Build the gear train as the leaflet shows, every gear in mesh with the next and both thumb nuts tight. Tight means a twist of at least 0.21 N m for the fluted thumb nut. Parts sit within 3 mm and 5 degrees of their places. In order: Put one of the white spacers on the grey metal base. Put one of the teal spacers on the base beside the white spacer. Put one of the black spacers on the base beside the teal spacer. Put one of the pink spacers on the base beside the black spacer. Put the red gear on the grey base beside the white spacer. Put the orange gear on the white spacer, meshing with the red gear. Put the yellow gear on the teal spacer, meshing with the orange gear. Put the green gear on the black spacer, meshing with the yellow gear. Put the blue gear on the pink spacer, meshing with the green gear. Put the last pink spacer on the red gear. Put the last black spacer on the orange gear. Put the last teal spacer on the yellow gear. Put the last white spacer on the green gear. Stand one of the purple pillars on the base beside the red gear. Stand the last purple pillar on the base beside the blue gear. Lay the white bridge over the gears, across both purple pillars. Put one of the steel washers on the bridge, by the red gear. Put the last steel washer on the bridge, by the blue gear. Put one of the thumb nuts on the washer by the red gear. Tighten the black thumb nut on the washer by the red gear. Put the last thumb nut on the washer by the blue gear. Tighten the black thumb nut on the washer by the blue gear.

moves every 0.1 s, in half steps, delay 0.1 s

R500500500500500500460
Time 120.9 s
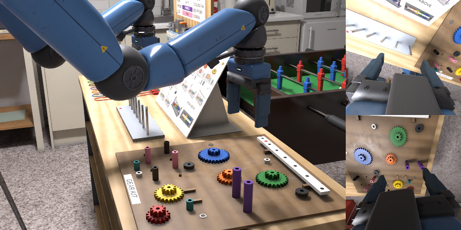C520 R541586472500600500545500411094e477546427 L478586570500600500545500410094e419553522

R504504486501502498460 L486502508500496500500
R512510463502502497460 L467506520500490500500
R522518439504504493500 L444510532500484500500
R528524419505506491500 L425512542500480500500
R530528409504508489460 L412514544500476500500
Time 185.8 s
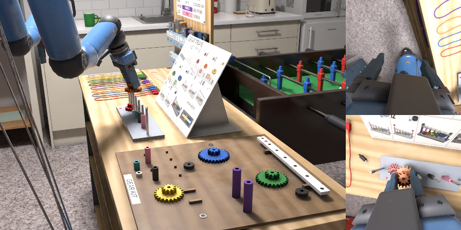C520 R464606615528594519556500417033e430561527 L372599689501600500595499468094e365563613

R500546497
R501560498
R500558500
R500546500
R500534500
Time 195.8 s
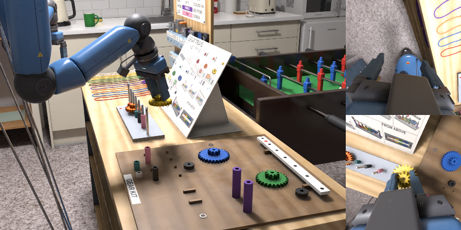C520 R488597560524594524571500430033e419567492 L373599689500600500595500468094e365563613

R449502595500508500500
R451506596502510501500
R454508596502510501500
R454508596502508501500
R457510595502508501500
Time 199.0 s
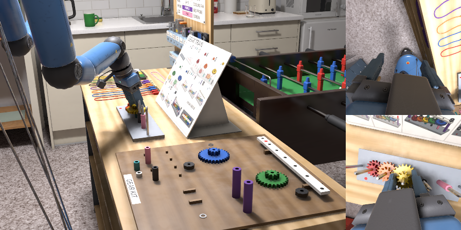C520 R467621603527594521561500421041e428565514 L373599689501600500595500468094e365563613

R500484500
R500460500
R501442498
R504436495
R510444487
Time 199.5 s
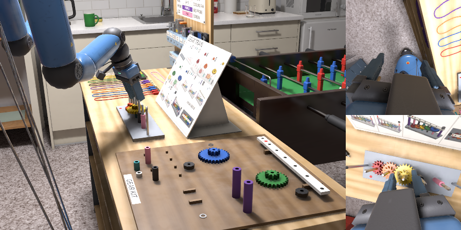C520 R467611603527594521561500421041e428565514 L372599689501600500595499468094e365563613

R519462479500502500500
R535480464500506500504
R552492446500508500500
R564498431497508500500
R571500421498508499500
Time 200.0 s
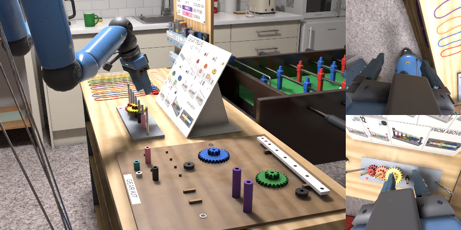C520 R477604593528594520558500419045e429566511 L372599689501600500595499468094e365563613

R572504420500508500500
R571506418500510500500
R571508418498510499500
R571508418498510499500
R569510417498510499500
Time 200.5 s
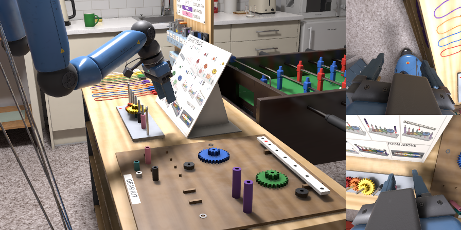C520 R497605571529594518551500414045e428567502 L372599689501600500595499468094e365563613

R569510417501508498500
R571510415501508498500
R569510414498510499500
R568508416498510499500
R568508416498510499500
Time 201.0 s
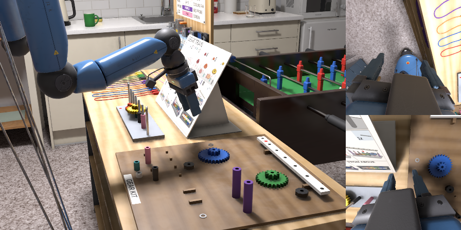C520 R516608547530594515544501410045e429567499 L372599689501600500595499468094e365563613

R566510415498510499500
R565510413498508499500
R566508412498510499500
R566508412500510500500
R565508413500510500500
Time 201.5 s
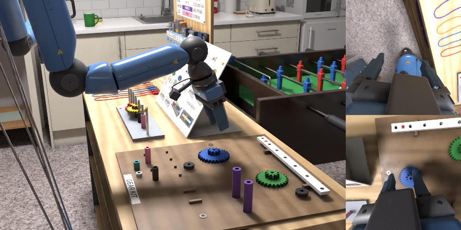C520 R534611524532594513536500407045e436566499 L372599689501600500595499468094e365563613

R563508412498510499500
R561510411498508499500
R561510411498508499500
R560508413498510499500
R559508411498510499500
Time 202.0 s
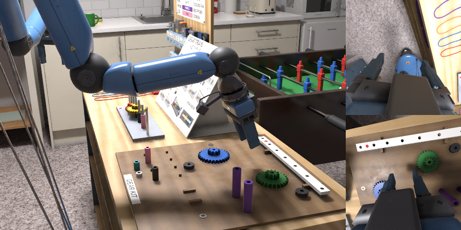C520 R553614497533594510527500404045e453562494 L372599689501600500595499468094e365563613

R550506422500508500500
R537504443500506500500
R523502467
R508500486
hold
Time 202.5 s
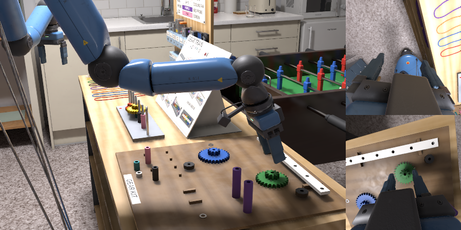C520 R561615483533594508523501403045e463558490 L373599689501600500595500468094e365563613

R500498500
hold
R500508500
R500526500
R500540500
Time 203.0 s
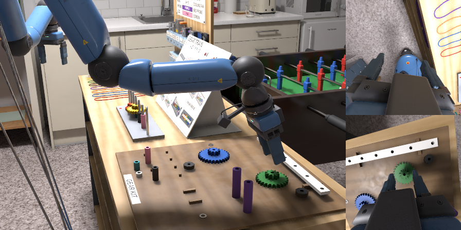C520 R561618483533594508523500403045e463558490 L373599689501600500595500468094e365563613

R499544502
R499538502500502500500
R500528500
R500518500
R500510500
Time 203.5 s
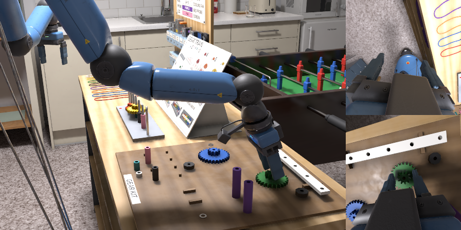C520 R561627483533594508522500402045e464557490 L373599689501600500595500468094e365563613

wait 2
R500500500500500500460
R498500499500500500460
R500500500500500500460
hold
R500500500500500500465
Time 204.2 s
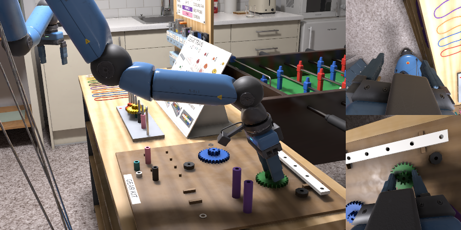C520 R562628483533594508522500402033e464557490 L373599689501600500595500468094e365563613

hold
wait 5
R499474502
R499452502
R494446505
R487450513500498500500
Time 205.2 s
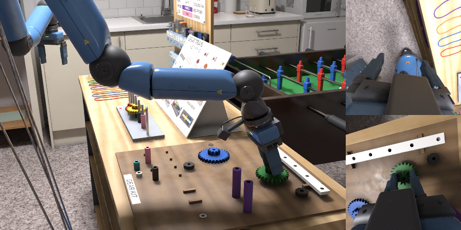C520 R561623483533594508522500402033e463558490 L373599689500600500595500468094e365563613

R479460527
R468474541500498500500
R453480557500496500500
R439482572
R433482577500496500500
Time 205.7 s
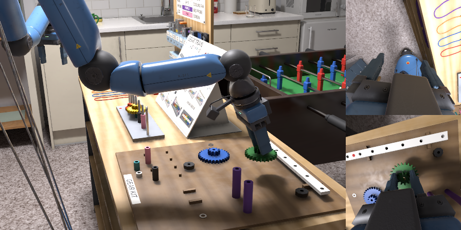C520 R554613493533594508524500403033e454562493 L373599689500600500595500468094e365563613

R432482579500494500500
R433482580502494501500
R433482580502496501500
R433484580500496500500
R433484580500494500500
